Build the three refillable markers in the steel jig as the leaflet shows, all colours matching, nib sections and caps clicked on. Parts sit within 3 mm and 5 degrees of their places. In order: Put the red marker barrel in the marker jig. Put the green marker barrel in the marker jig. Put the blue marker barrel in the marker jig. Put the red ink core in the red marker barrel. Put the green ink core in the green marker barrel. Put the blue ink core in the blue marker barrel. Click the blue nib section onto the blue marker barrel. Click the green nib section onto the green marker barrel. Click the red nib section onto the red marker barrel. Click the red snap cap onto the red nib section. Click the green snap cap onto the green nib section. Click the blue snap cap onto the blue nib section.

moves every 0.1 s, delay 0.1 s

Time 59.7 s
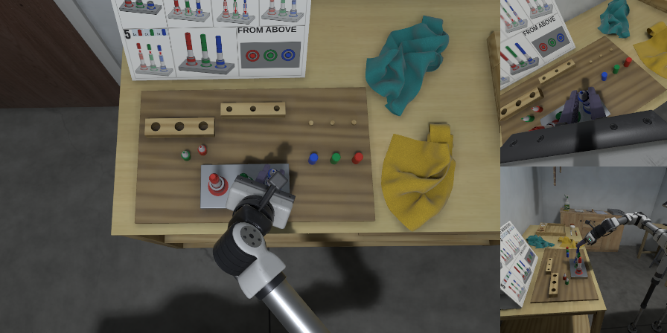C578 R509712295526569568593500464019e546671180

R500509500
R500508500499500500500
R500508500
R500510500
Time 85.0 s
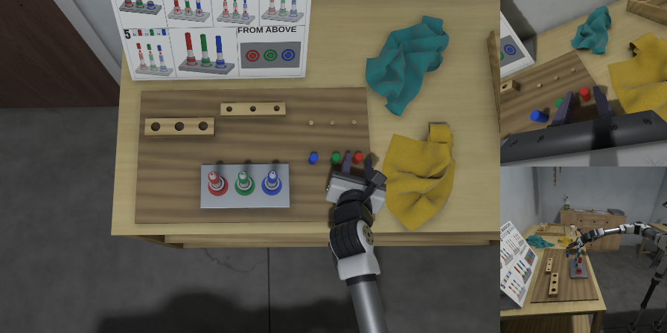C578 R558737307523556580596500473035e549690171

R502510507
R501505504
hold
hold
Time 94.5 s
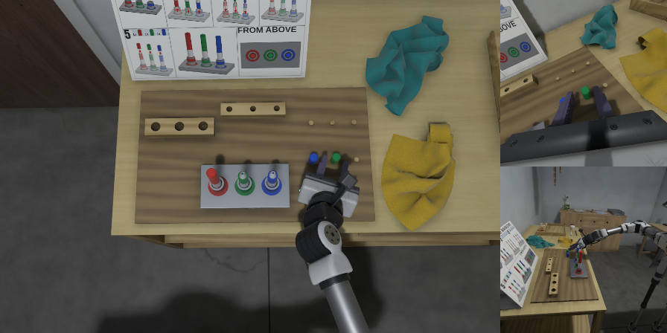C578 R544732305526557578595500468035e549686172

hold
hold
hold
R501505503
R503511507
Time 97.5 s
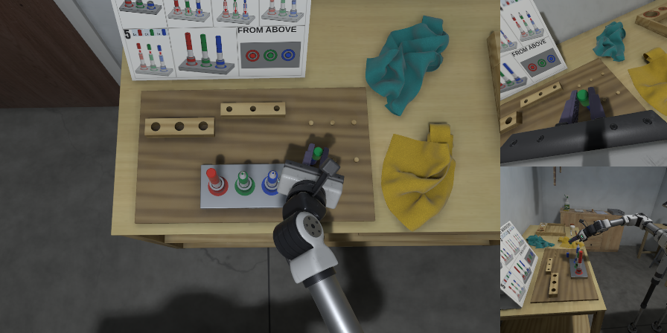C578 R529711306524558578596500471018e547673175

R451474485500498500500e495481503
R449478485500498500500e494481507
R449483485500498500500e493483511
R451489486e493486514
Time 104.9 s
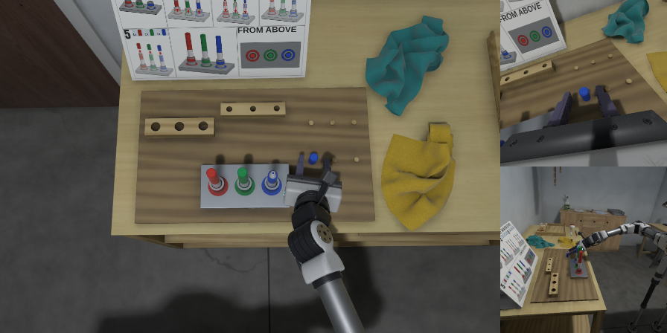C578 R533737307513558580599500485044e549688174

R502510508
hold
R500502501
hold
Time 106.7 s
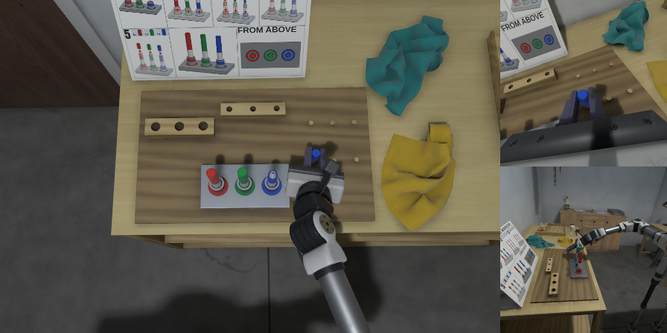C578 R533729310513558580599500484018e548682176

R489448492500506500500e495468497
R484451490500507500500e494468497
R477458485500508500500e493470497
R470465480500508500500
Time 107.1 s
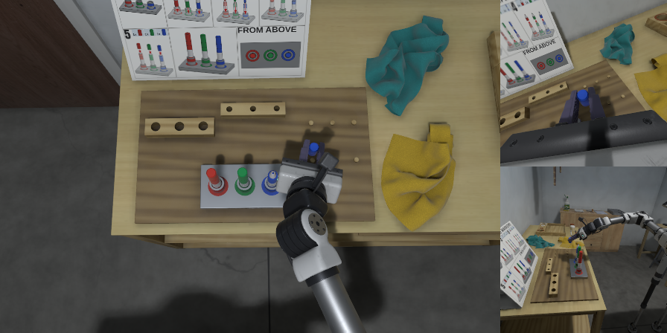C578 R528707307519558579597500477018e546667175

R465480477499508500500
R464494477499506500500
R471505483500504500500
R482510489
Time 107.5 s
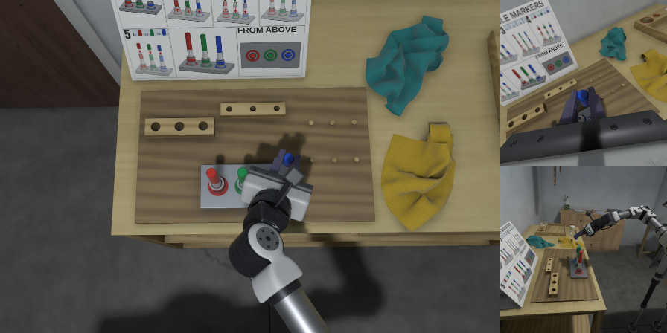C578 R514698298527558576594500467018e543659175

R492509495500501500500
hold
hold
hold
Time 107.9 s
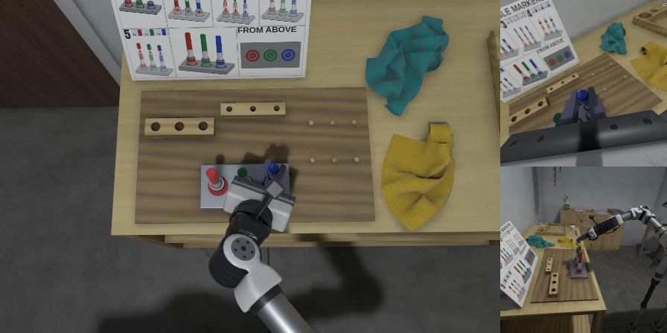C578 R509701295529558576593500464018e543660176

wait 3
R500504500
R500508500
R499512500e500503503
R499514500
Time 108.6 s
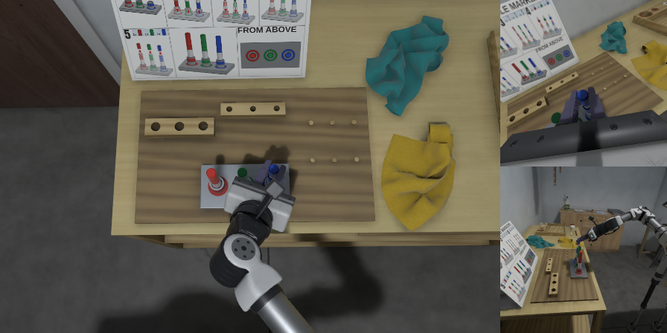C578 R509703295529558576593500464018e544661176

R500514500
R500513500
R500511500
R500510500499500500500
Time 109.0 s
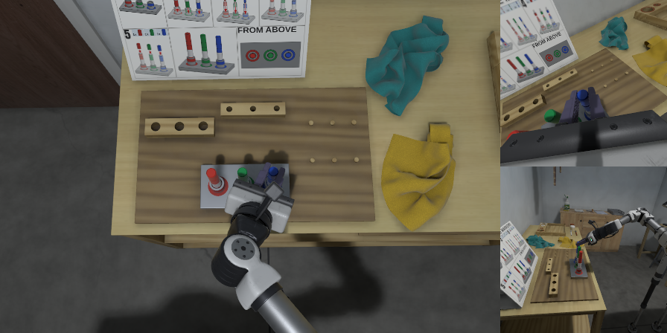C578 R509709295529558576593500465018e544663177

R500510500
R500513501498500501500
R500513501
hold
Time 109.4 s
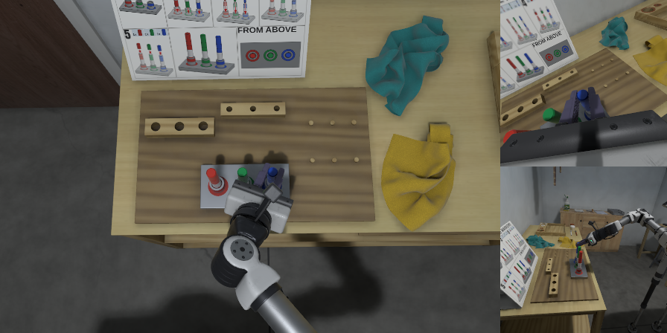C578 R509709295529557577594500465018e545665178

hold
R501508500
R501502500498501501500
R501497500
R500493500500500500500e498492498
R500493500
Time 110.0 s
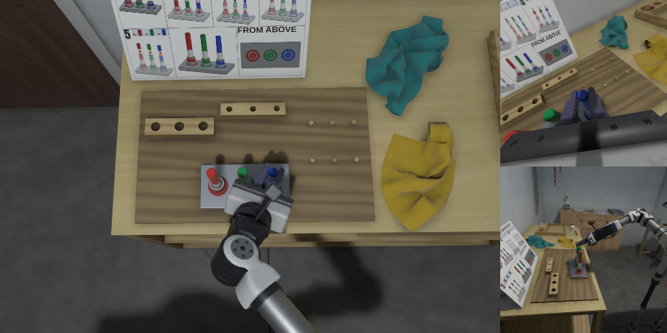C578 R509709295529559576593500464018e544664178

hold
R500499500
hold
R500500500
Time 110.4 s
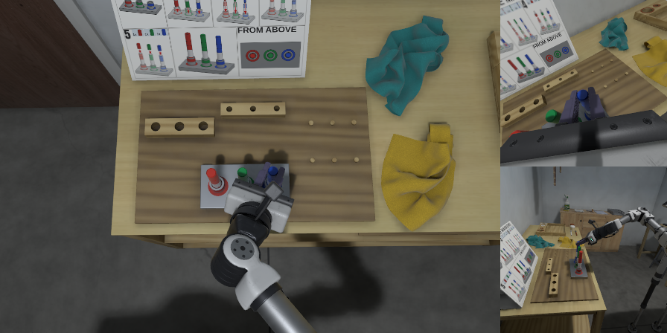C578 R509708295529558576593500464018e544662177

R500504500
R500508500
hold
R500502500
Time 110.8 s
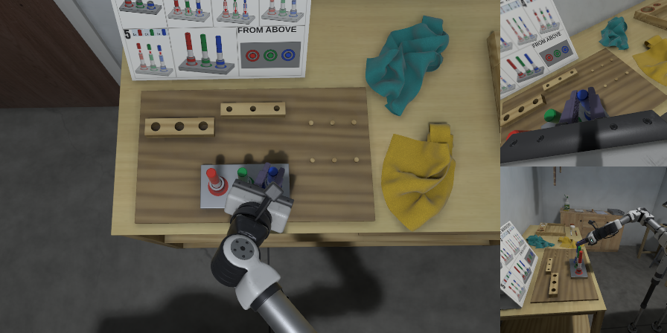C578 R509709295529558576593500464018e544663177

hold
hold
R500500500500500500526
hold
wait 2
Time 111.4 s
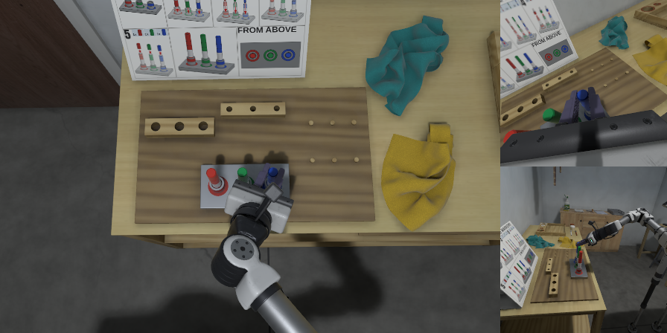C578 R509709295529558576593500464022e544664177

hold
hold
R499497498
R498491494
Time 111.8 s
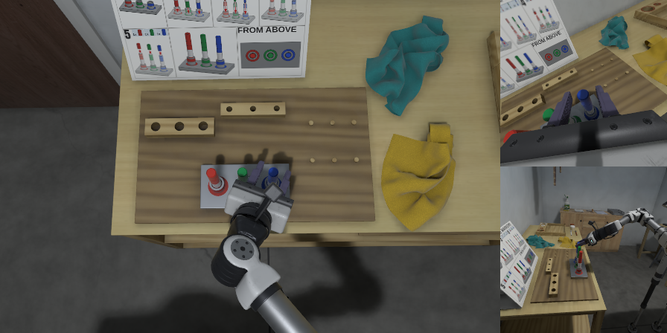C578 R509709295529558576593500464044e544664177

R495482487
R493474479
R490468473e501495479
R488466469e502498477
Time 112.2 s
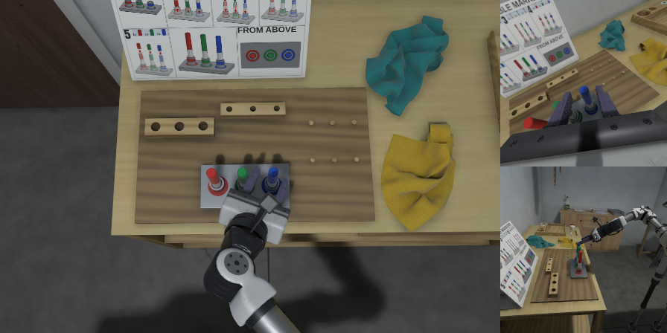C578 R507701288529558576593500464044e544660173

R488469467
R488473467
R489479471
R492486478
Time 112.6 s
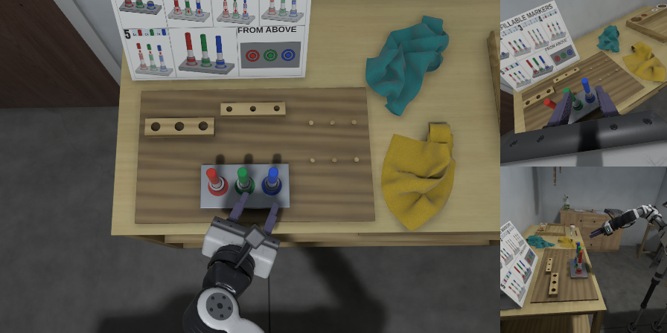C578 R501688275529558576594500465044e544657162

R495493486
R498498494
hold
R500500500
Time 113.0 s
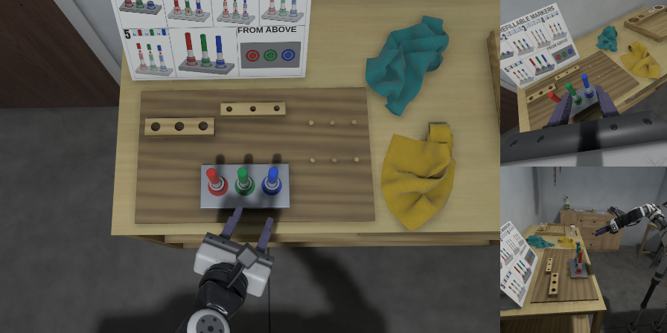C578 R499686269529558576594500465044e543656157

hold
hold
hold
hold
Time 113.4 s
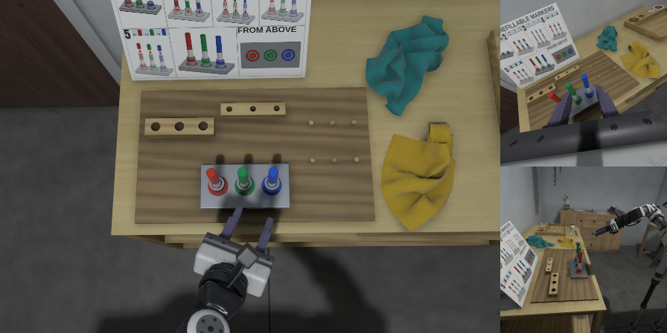C578 R499686269529558576594500465044e543656157

hold
hold
hold
hold
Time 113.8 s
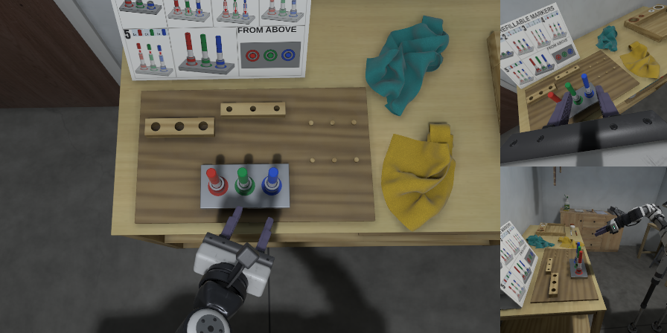C578 R499686269529558576594500465044e543656157

done
